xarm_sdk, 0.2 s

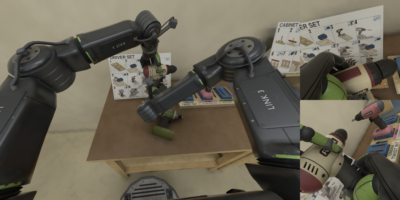R 545 -69 199, 92 27 -28, 26 -96 -8, 13, tips 16 30 122, 21 63 124, 3 52 125, -12 54 121, -28 87 109. L 563 -89 268, -12 -37 -92, -92 -31 25, 45, tips 16 -15 124, 21 -75 125, 4 -74 125, -12 -71 121, -27 -73 109. Base. Camera 106 -8 539, 70 -6 -71, -9 -100 0
right.set_servo_cartesian([544.7, -68.7, 199.0, -164.2, -73.3, 0.1])
right.set_gripper_position(115)
right.move_thumb(15.6, 29.9, 122.2)
right.move_index(20.7, 63.5, 124.1)
right.move_middle(3.4, 52.4, 124.8)
right.move_ring(-11.5, 53.9, 121.3)
right.move_little(-28.4, 87.3, 109.3)
left.set_servo_cartesian([562.8, -89.0, 268.4, 164.9, -17.5, -66.4])
left.set_gripper_position(397)
left.move_thumb(15.6, -14.9, 124.4)
left.move_index(21.3, -75.5, 125.3)
left.move_middle(4.2, -73.9, 125.1)
left.move_ring(-12.3, -71.3, 121.4)
left.move_little(-27.1, -73.0, 109.1)
base.move(0.0, 0.0, 0.0)

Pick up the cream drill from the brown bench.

right.set_servo_cartesian([544.8, -69.1, 198.8, -164.1, -73.2, 0.0])
right.set_gripper_position(0)
right.move_thumb(17.6, 46.9, 117.2)
right.move_index(20.7, 52.5, 121.2)
right.move_middle(4.4, 47.4, 122.9)
right.move_ring(-11.5, 51.8, 120.4)
right.move_little(-29.4, 87.3, 109.3)
left.set_servo_cartesian([562.1, -88.6, 269.0, 165.0, -17.4, -66.2])
left.set_gripper_position(268)
left.move_thumb(19.3, -60.0, 108.1)
left.move_index(20.3, -49.0, 118.2)
left.move_middle(4.7, -59.7, 120.8)
left.move_ring(-11.8, -65.4, 119.9)
left.move_little(-27.5, -71.1, 109.0)
base.move(0.0, -0.2, 0.0)
